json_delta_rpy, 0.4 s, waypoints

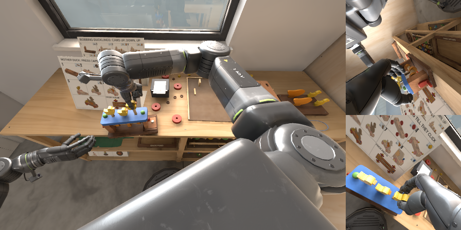R 436 -21 193, -25 9 -96, 90 -35 -27, 13, tips 14 32 124, 24 59 126, 7 60 125, -10 42 56, -22 41 51. L 415 222 113, 70 -65 -31, 70 71 10, 59, tips 15 -10 124, 22 -84 125, 4 -84 125, -12 -85 122, -27 -86 109. Base. Head -27 55. Camera 65 -31 604, 49 -26 -83, -46 -89 1

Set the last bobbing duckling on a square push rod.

{"right": {"position": {"x": -1.1, "y": -2.5, "z": 0.2}, "rotation": {"roll": 0.3, "pitch": -0.2, "yaw": 0.1}, "grip": 0.01, "thumb": {"thumb_x": 2.3, "thumb_y": 15.1, "thumb_z": -4.9}, "index": {"index_x": -1.7, "index_y": -8.2, "index_z": -3.1}, "middle": {"middle_x": -0.5, "middle_y": -7.1, "middle_z": -2.9}, "ring": {"ring_x": 0.0, "ring_y": 1.0, "ring_z": 0.0}, "little": {"little_x": 0.4, "little_y": 0.0, "little_z": 0.0}}, "left": {"position": {"x": -0.5, "y": -0.6, "z": 0.4}, "rotation": {"roll": 0.1, "pitch": -0.1, "yaw": 0.0}, "thumb": {"thumb_x": 0.3, "thumb_y": -0.5, "thumb_z": 0.6}, "index": {"index_x": -0.1, "index_y": 0.5, "index_z": 0.5}, "middle": {"middle_x": 0.0, "middle_y": 0.1, "middle_z": 0.0}, "ring": {"ring_x": 0.0, "ring_y": 0.2, "ring_z": 0.0}, "little": {"little_x": 0.1, "little_y": 0.0, "little_z": 0.0}}, "base": {"forward": 0.0, "left": 0.3, "turn_left": 0.0}, "head": {"pan": -0.1, "tilt": 0.0}}
